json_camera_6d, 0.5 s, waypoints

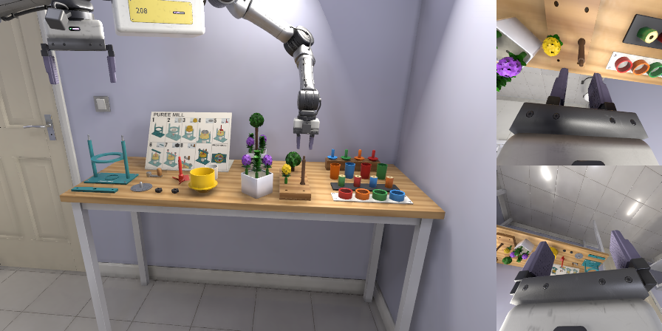R -330 -178 606, 1 95 32, -91 14 -38, 94. L 220 -79 1178, -2 95 31, 99 6 -12, 36. Base. Camera 503, -1 -95 -32
{"right": {"position": [-0.330, -0.178, 0.606], "rotation": [0.404, 0.295, -0.866, -0.915, 0.135, -0.380], "gripper": 0.094}, "left": {"position": [0.220, -0.079, 1.178], "rotation": [0.137, -0.303, 0.943, 0.990, 0.061, -0.124], "gripper": 0.036}, "base": [0.000, 0.000, 0.000]}

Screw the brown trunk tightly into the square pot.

{"right": {"position": [-0.330, -0.178, 0.606], "rotation": [0.404, 0.295, -0.866, -0.915, 0.135, -0.381], "gripper": 0.094}, "left": {"position": [0.223, -0.033, 1.198], "rotation": [0.111, -0.323, 0.940, 0.994, 0.029, -0.108], "gripper": 0.036}, "base": [0.000, 0.000, 0.000]}
